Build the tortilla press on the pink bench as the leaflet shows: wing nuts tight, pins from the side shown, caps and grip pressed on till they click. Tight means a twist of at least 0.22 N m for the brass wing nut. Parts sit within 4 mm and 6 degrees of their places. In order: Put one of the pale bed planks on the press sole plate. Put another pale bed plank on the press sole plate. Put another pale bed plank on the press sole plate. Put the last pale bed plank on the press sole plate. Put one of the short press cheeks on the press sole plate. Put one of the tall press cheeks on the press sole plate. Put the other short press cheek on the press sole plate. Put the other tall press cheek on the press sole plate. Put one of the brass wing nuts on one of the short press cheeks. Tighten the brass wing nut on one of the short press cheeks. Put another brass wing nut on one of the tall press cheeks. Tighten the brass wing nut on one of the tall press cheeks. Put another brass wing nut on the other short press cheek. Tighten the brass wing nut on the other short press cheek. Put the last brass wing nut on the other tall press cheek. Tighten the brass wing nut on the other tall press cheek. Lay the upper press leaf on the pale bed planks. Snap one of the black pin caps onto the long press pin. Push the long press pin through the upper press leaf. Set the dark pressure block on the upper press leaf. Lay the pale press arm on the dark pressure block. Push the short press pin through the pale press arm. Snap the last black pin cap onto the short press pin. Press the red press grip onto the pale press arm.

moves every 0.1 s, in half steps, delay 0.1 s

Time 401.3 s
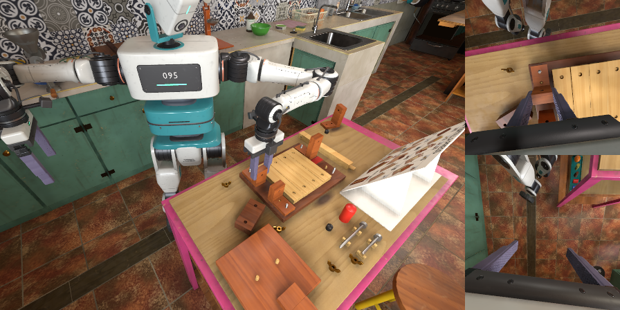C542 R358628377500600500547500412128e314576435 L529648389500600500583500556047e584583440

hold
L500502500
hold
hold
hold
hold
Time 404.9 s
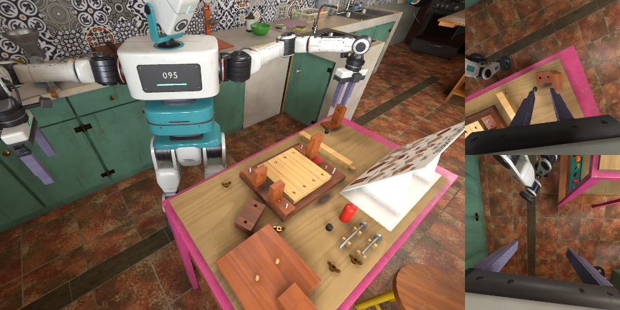C542 R358628377500600500547500412128e314576435 L632632486498600499595502531040e564575518

L539498533
L523498518501502497500
L514500507
hold
L502500499
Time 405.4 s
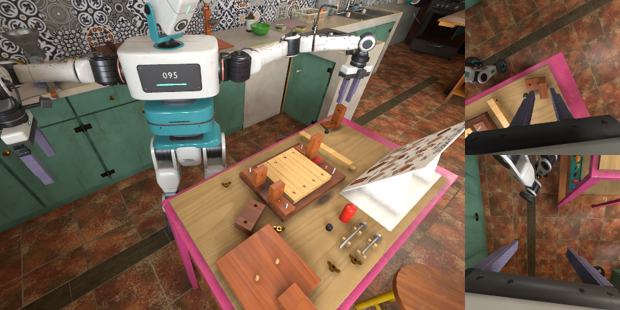C542 R358628377500600500547500412128e314576435 L639632493499600499596501529040e568574514

hold
hold
L501514497
L503530497502502499500
L503534497
L502530499
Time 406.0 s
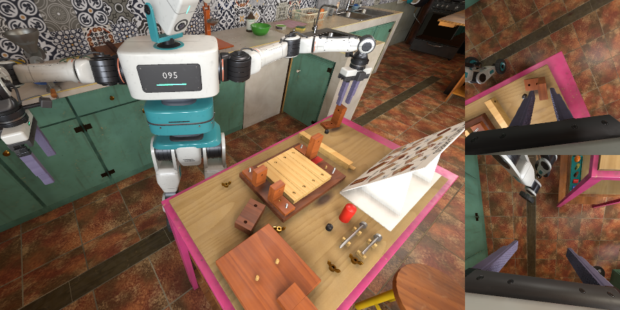C542 R358628377500600500547500412128e314576435 L639635492500600500596500529040e568576514

L500528500
L500526500
L500526500
L500524500
L500514500
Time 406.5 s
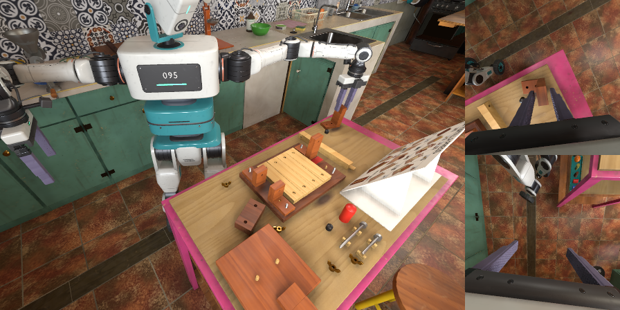C542 R358628377500600500547500412128e314576435 L640643492500600500596500529040e568579514

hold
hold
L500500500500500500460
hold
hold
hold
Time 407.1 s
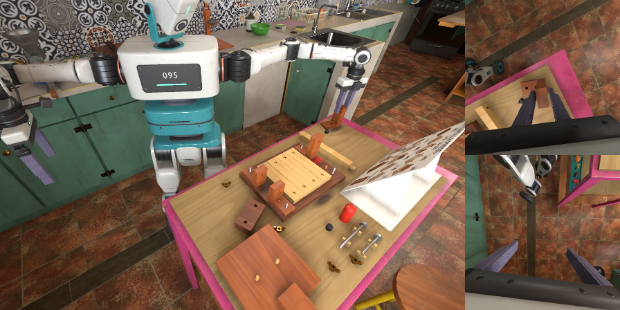C542 R358628377500600500547500412128e314576435 L640645492500600500596500529025e568579514

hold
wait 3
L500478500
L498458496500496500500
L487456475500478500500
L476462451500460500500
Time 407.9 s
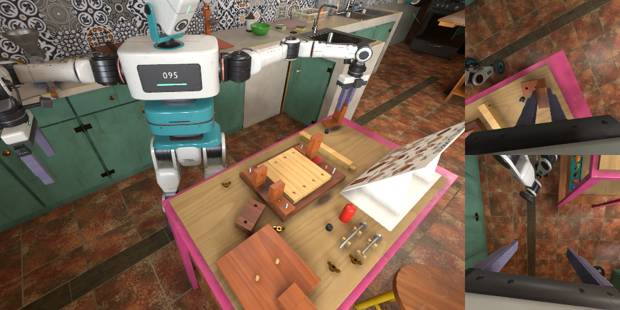C542 R358628377500600500547500412128e314576435 L639639491500600500595500532024e568577514

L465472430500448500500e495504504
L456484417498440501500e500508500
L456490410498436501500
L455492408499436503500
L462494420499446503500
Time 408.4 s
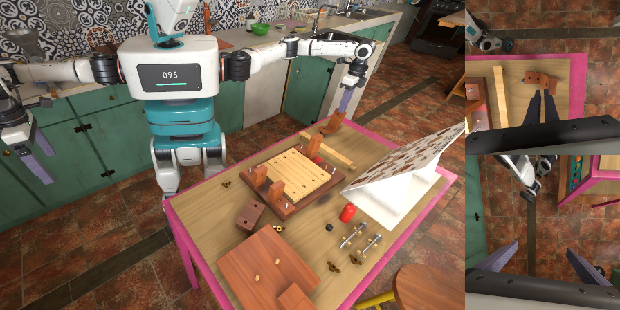C542 R358628377500600500547500412128e314576435 L630634473501600501570499572000e568577514

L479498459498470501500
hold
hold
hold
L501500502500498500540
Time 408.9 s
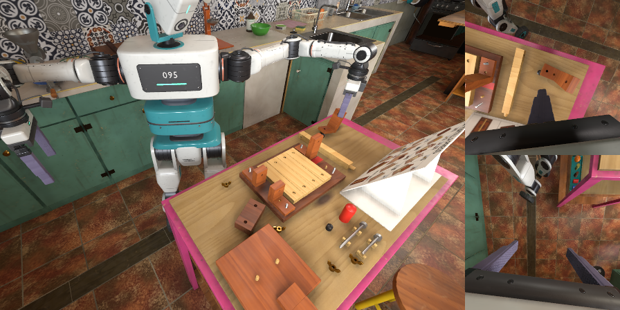C542 R358628377500600500547500412128e314576435 L625633463501600500549499587000e569577512

L506498513499482503540
L511496526497464508540
L516498537495446513540
L520500544497434517540
L521500547499428518528e510478487
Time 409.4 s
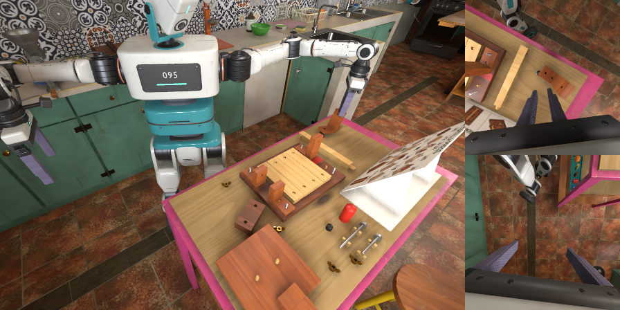C542 R358628377500600500547500412128e314576435 L627632467495600498525504597036e569576512

L523498547500430520500
L520498544501438517500
L515500535504448514500
L511500526504464509500
L507498515502480505500
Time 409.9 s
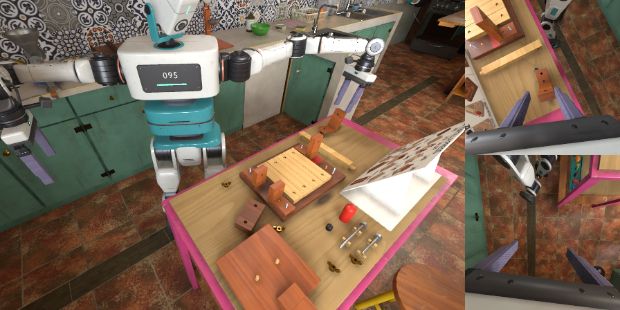C542 R358628377500600500547500412128e314576435 L632632479482598491464502593064e573573507

L503500507502490504500
hold
hold
hold
hold
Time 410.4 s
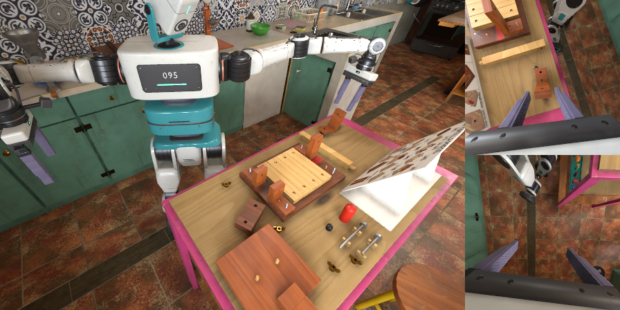C542 R358628377500600500547500412128e314576435 L633632481479597490455500589064e574573505

L500514500
L501530497
L501534497
L501530497
L500526500
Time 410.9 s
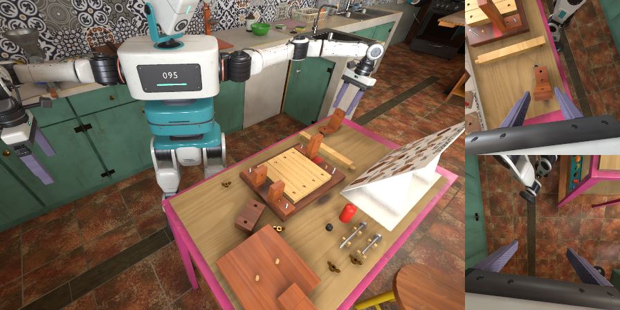C542 R358628377500600500547500412128e314576435 L634638481479597490455500589064e574575505

L500526500
L500528500
L500524500
L500514500
hold
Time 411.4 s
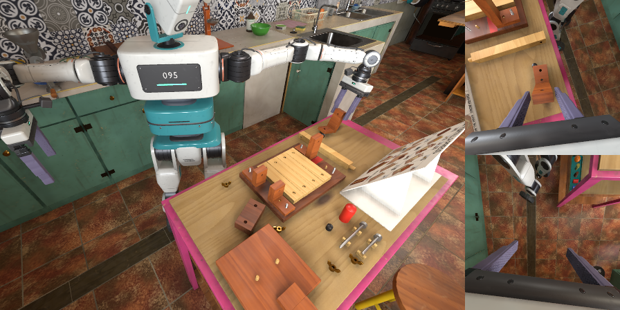C542 R358628377500600500547500412128e314576435 L634645481479597490455500589064e574578505

hold
L500498500500500500460
L500500500500500500460
L500500500500500500460
L500500500500500500460
L500500500500500500490
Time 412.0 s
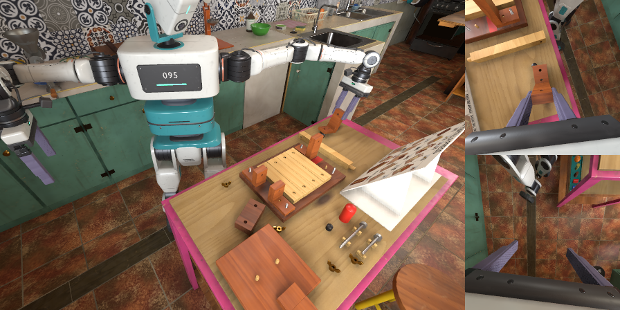C542 R358628377500600500547500412128e314576435 L633645481479597490455500589047e574578505

L500500500500500500490
L500500500500500500490
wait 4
L500478500500502500500
L499460498499506498500
L496460491496526495500
L490470483490548493500
L488480473490564491500
